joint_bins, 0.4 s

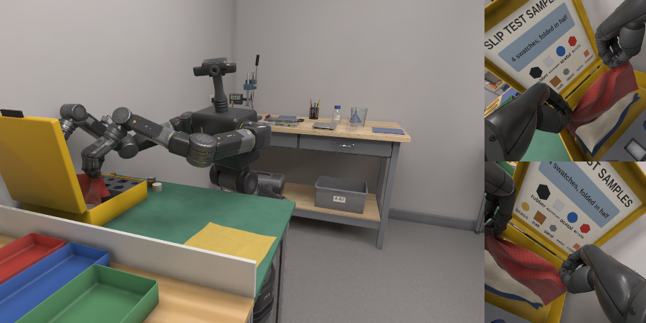R joints 80 23 -23 70 44 -89 -4, 698 -236 950, 7 3 -100, 93 36 8, 0, tips 16 47 121, 22 55 124, 4 55 124, -13 52 122, -27 54 110. L joints 99 2 -70 72 46 -86 69, 639 -80 947, 8 -13 -99, -100 -6 -7, 0, tips 15 -40 123, 21 -54 126, 4 -52 124, -12 -47 122, -28 -49 109. Torso joints 173. Base. Camera 1091 972 1307, -74 -61 -29, -64 77 2

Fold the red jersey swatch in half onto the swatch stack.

131 128 128 129 129 124 128 0 128 128 128 128 128 128 128 128 128 128 128 128 128 128 128 130 127 130 127 130 125 128 0 128 128 128 128 128 128 128 128 128 128 128 128 128 128 128 128 128 128 128
